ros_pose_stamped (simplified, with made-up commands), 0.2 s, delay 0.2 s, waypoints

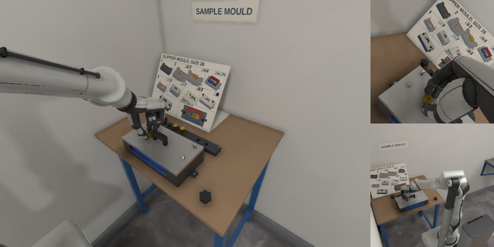R 535 186 96, 3 0 -100, 97 26 3, 23, tips 22 43 177, 35 88 179, 9 87 178, -15 61 79, -31 60 72. Base. Camera 226 -292 525, 60 54 -59, 64 -77 -6
pose: {position: {x: 0.5352, y: 0.1862, z: 0.0958}, orientation: {x: 0.610, y: 0.792, z: 0.009, w: 0.012}}
gripper: {position: 0.0227}
thumb: {thumb_x: 0.0218, thumb_y: 0.0434, thumb_z: 0.1770}
index: {index_x: 0.0345, index_y: 0.0877, index_z: 0.1787}
middle: {middle_x: 0.0090, middle_y: 0.0871, middle_z: 0.1782}
ring: {ring_x: -0.0148, ring_y: 0.0612, ring_z: 0.0794}
little: {little_x: -0.0314, little_y: 0.0595, little_z: 0.0717}
base: {forward: 0.0000, left: 0.0000, turn_left: 0.000}

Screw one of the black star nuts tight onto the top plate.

pose: {position: {x: 0.5352, y: 0.1862, z: 0.1108}, orientation: {x: 0.610, y: 0.792, z: 0.008, w: 0.008}}
gripper: {position: 0.0592}
thumb: {thumb_x: 0.0217, thumb_y: 0.0255, thumb_z: 0.1770}
index: {index_x: 0.0335, index_y: 0.1064, index_z: 0.1786}
middle: {middle_x: 0.0090, middle_y: 0.1065, middle_z: 0.1781}
ring: {ring_x: -0.0144, ring_y: 0.0573, ring_z: 0.0882}
little: {little_x: -0.0303, little_y: 0.0558, little_z: 0.0808}
base: {forward: -0.0005, left: -0.0002, turn_left: 0.000}
